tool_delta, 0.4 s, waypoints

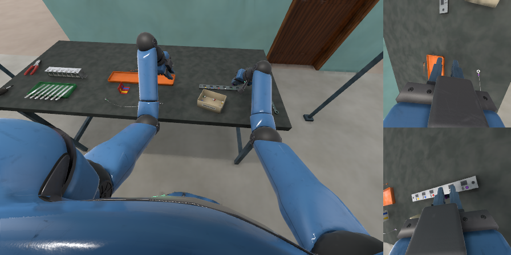R 261 543 675, -21 77 60, 92 36 -14, 17. L -112 468 643, 27 89 38, -23 44 -87, 26. Camera 616, 0 84 54, 100 0 0

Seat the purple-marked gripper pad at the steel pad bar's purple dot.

R517527521475498476494 L490493507500476490500
